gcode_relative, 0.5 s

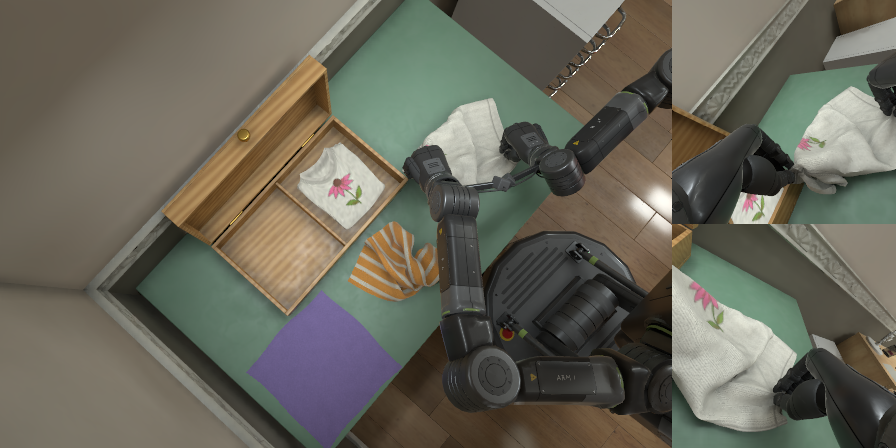R 497 -2 834, 2 -2 -100, 90 -44 2, 0, tips 15 40 125, 22 51 126, 4 48 126, -12 47 121, -28 49 109. L 580 189 916, 0 -1 -100, -87 49 0, 0, tips 14 -37 125, 21 -53 126, 2 -51 126, -12 -47 122, -28 -49 109. Base. Camera 506 540 2115, 11 -11 -99, -70 -72 0

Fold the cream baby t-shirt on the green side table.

T1 G91 G1 X-8.2 Y-22.4 Z49.3 A0.2 B0.4 C1.4 S0.0
T2 G91 G1 X-4.1 Y-9.5 Z24.0 A0.0 B0.2 C2.0 S0.0
